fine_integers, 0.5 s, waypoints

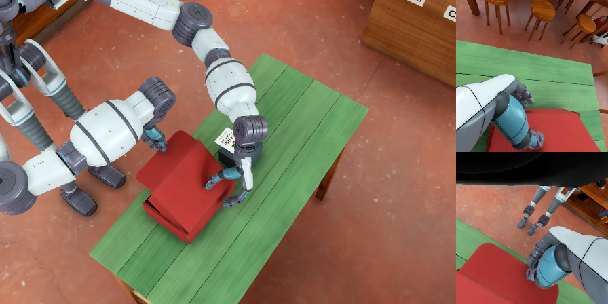R 613 18 223, 44 0 -90, -90 1 -44, 2, tips 22 50 151, 30 71 154, 6 72 155. L 827 35 109, -45 -70 -56, -71 -9 70, 68, tips 22 -15 153, 30 -103 154, 6 -104 155. Base. Camera 1234 -491 1565, -28 40 -87, 81 58 0
61329,1792,22292,-19525,19817,-4586,184,2156,4960,15111,2957,7145,15419,591,7222,15479,82655,3462,10872,18105,-11797,27,6789,2226,-1511,15278,3013,-10326,15446,572,-10354,15455,0,0,0

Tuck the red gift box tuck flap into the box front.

61715,1742,19341,-17405,17642,-7443,0,2238,5748,14896,2983,6199,15121,617,6586,15227,82622,3379,10752,18103,-11838,31,7141,1849,-1153,15287,3011,-10342,15447,575,-10358,15454,6,-1,-2
